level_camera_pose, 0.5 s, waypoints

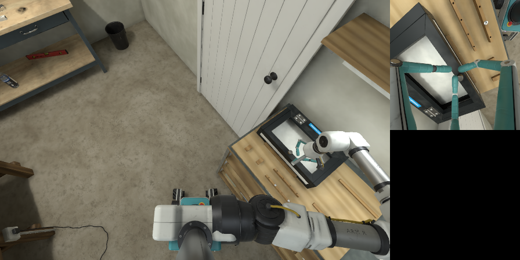R 533 989 264, 0 100 2, -90 -1 44, 17, tips 0 -15 167, 13 8 167, -13 8 167. Base. Camera 1947, -1 92 40, 100 1 0
R633747316500600502410499544017t500500500i500500500m500500500 B500500500

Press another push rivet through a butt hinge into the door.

R616761290499600502410498543018m501500500
